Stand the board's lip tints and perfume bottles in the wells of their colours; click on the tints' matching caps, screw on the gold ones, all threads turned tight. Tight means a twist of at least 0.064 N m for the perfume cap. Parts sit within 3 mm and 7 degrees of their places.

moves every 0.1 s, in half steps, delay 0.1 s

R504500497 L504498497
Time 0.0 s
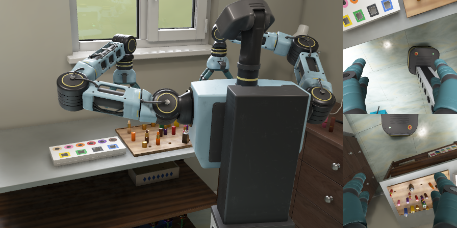C521 R547606599500600500401500489112t519434631i519566631m481566631r481434631e621564582 L459616577500600500599500512112t519566631i519434631m481434631r481566631e430584510

B503499500
B510498500
R502500501 B519495500
B529493500
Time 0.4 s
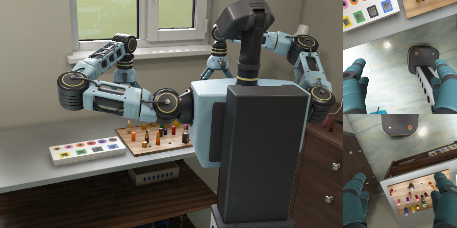C521 R547606602500600500401500489112t519434631i519566631m481566631r481434631e621564587 L460616580500600500599500512112t519566631i519434631m481434631r481566631e430584515

B537491500
L502500505 B544490499
B549488499
B552487499
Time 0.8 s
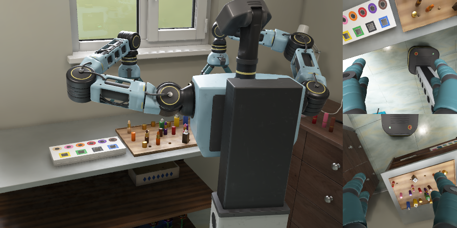C521 R550607622500600500401500489112t519434631i519566631m481566631r481434631e623564606 L462616600500600500599500511112t519566631i519434631m481434631r481566631e433584534

R504498497 B553487500
B553487500
B550488500
B546489499
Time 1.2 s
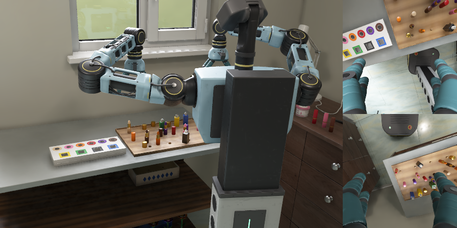C521 R553607643500600500401500489112t519434631i519566631m481566631r481434631e626564624 L465616622500600500599500511112t519566631i519434631m481434631r481566631e435584552

B541490499
B534492500
B525494500
B515496500
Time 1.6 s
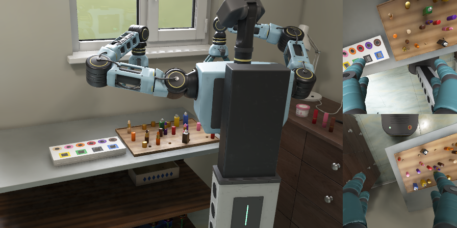C521 R555607662500600499401500489112t519434631i519566631m481566631r481434631e629564645 L467616640500600500599500511112t519566631i519434631m481434631r481566631e438585573

B506499500
hold
hold
hold
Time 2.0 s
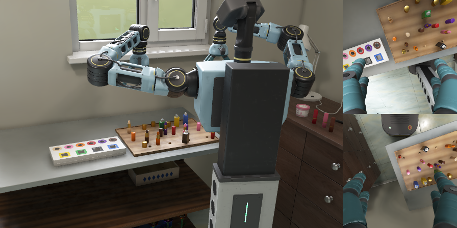C521 R555606662500600500401500489112t519434631i519566631m481566631r481434631e629564646 L467616641500600500599500511112t519566631i519434631m481434631r481566631e438585574

hold
hold
hold
hold
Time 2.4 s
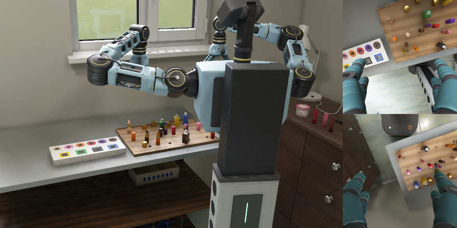C521 R555607663500600500401500489112t519434631i519566631m481566631r481434631e629564646 L468616642500600500599500511112t519566631i519434631m481434631r481566631e438584575

hold
hold
hold
E502500
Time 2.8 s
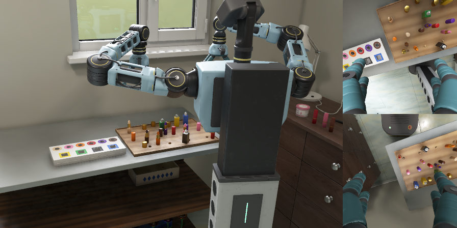C521 R555606663500600500401500489112t519434631i519566631m481566631r481434631e629564646 L467616641500600500599500511112t519566631i519434631m481434631r481566631e438584575

E518503
E547507
E580513
E605516
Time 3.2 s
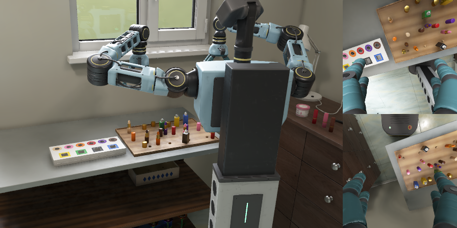C521 R555606663500600500401500489112t519434631i519566631m481566631r481434631e629564646 L467616641500600500599500511112t519566631i519434631m481434631r481566631e438584575

E613518
E602516
E573511
hold
